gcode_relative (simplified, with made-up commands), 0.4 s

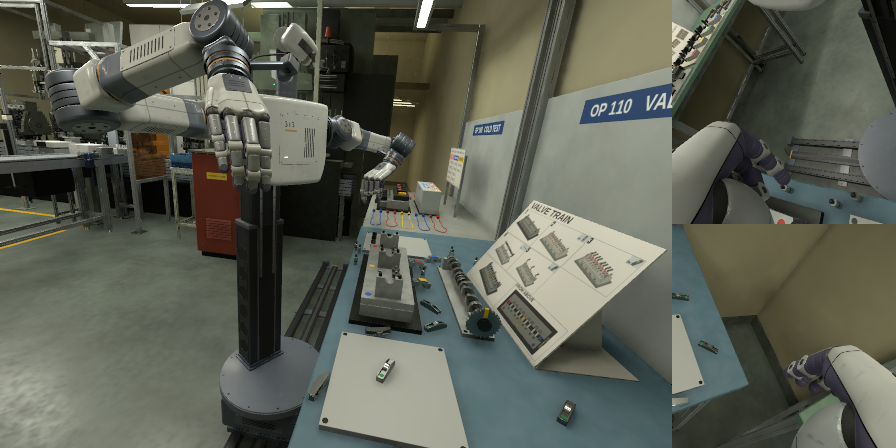R 545 -420 1207, 0 0 -100, 95 -30 0, 96, tips 15 -12 123, 21 106 124, 4 106 125, -13 107 122, -28 104 102. L 282 212 1057, 1 -1 -100, 24 97 -1, 20, tips 15 -22 124, 15 -71 126, 6 -43 74, -10 -40 66, -21 -39 60. Base. Camera 939 -646 1270, -67 69 -28, 71 71 7

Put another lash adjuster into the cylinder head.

T2 G91 G1 X-18.1 Y-13.7 Z-44.2 A0.3 B0.2 C-24.4 S19.9
